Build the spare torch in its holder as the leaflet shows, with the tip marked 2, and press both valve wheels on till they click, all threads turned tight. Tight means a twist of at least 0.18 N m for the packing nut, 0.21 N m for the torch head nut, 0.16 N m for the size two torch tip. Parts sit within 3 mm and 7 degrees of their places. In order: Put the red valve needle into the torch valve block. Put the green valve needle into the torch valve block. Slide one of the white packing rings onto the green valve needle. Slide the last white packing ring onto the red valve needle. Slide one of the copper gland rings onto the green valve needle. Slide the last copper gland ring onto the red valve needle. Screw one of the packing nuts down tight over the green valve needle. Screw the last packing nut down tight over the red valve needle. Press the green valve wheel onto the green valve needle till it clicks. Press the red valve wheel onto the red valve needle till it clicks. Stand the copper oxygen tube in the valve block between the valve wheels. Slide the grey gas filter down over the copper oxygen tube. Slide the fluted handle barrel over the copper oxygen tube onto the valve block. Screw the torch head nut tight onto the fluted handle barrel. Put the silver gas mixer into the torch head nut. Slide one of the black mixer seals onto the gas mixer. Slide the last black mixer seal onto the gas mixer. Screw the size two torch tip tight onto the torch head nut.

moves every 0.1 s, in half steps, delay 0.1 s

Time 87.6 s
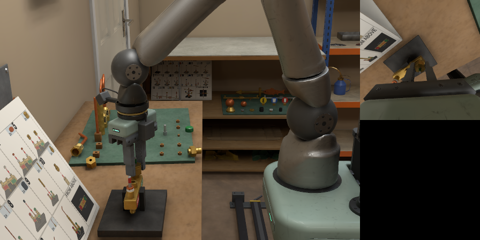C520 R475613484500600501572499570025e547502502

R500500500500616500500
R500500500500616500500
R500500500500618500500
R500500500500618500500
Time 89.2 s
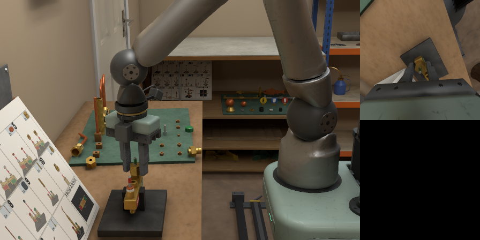C520 R475613484501600500599499483032e547503499

R500500500500382500500
R500500500500382500500
R500500500500384500500
R500500500500384500500
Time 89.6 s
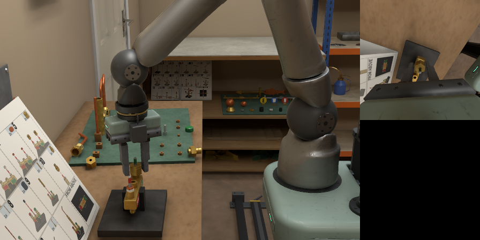C520 R475613484500600501582499558032e547502502

R500500500500384500500
R500500500500382500500
R500500500500382500500
R500500500500382500500
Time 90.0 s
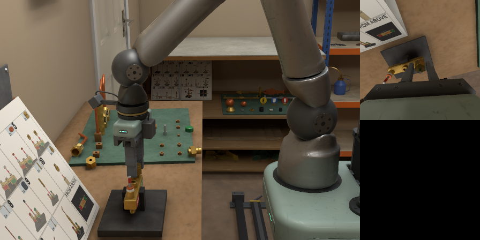C520 R475613484499600500506500600032e547502505

R500500500502382499500
R500500500502384499500
R500500500500384500500
R501500502500382500500
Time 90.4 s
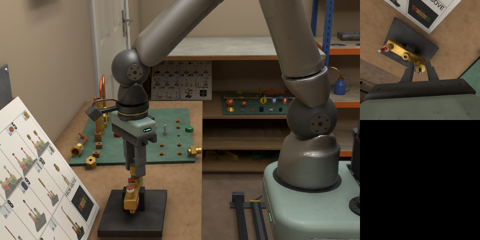C520 R475613484499600500426499567032e546502507

R500500500500382500500
R500500500500382500500
R500500500500382500500
R500500500500382500500
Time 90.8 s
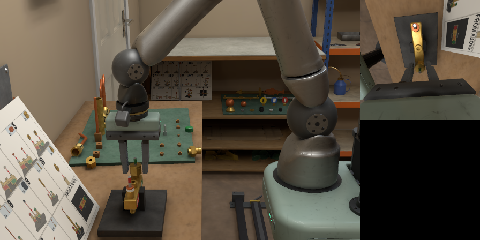C520 R475613484499600500401499483032e545503510

R500500500500384500500
R500500500500384500500
R500500500500398500468
R500500500500480500500
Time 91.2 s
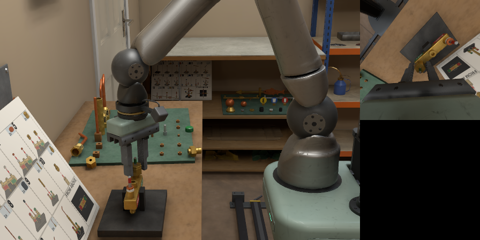C520 R475613484500600499449500414026e544503513

R500500500500568500500
R500500500500608500500
R500500500500614500500
R500500500500614500500
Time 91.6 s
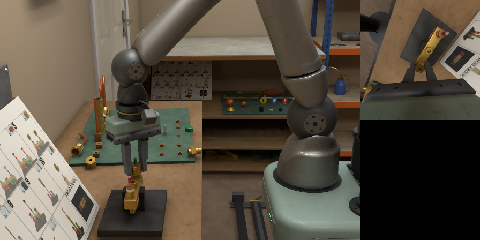C520 R475613484500600499403500476026e545503511

R500500500500614500500
R500500500500612500500
R500500500500614500500
R500500500500614500500
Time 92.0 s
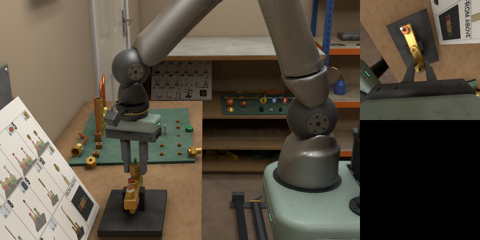C520 R475613484499600500413500550026e546502508

R500500500500614500500
R500500500500614500500
R500500500500614500500
R500500500500614500500
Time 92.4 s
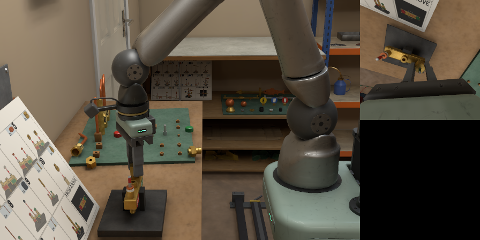C520 R475613484500600500493499600026e546502505

R500500500500612500500
R500500500500612500500
R500500500500614500500
R500500500500614500500
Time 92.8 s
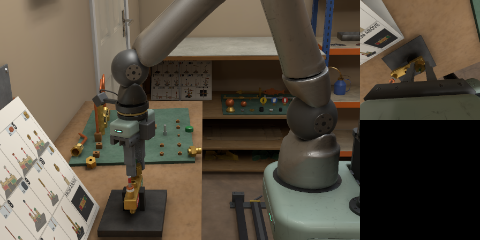C520 R475613484500600501563499578026e547502503

R500500500500608500500
R500500500500568500500
hold
hold
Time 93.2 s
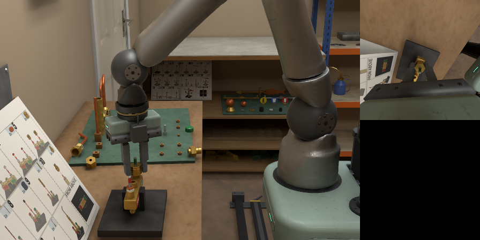C520 R475613484500600500593500537026e547502501

hold
R500500500500536500500
R500500500500568500500
R500500500500580500500
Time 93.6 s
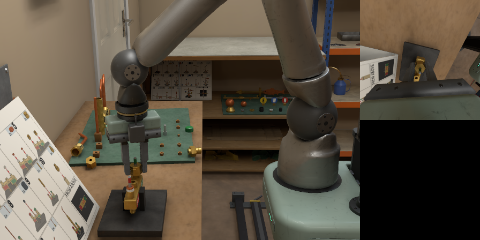C520 R475613484500600500600500506026e547502500

R500500500500574500500
R500500500500546500500
hold
hold
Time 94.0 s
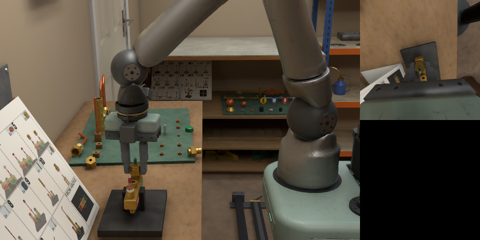C520 R475613484500600500598500479026e547503499

hold
R501500502500504500510
R501500502500504500509
hold
hold
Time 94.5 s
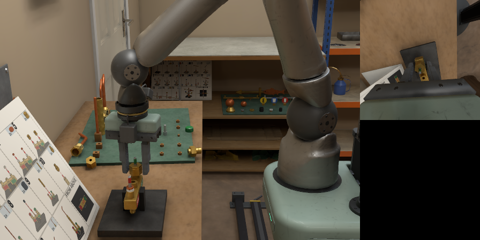C520 R475613484500600500598500478035e548502500

hold
hold
R500480500
R497456503
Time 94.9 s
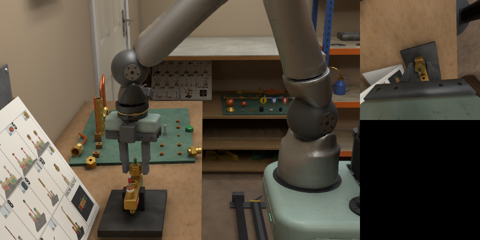C520 R475611484500600500597500478035e548502500

R492436512506496501500
R478432528510492500500
R453464553517488499500
R429506580527482499505
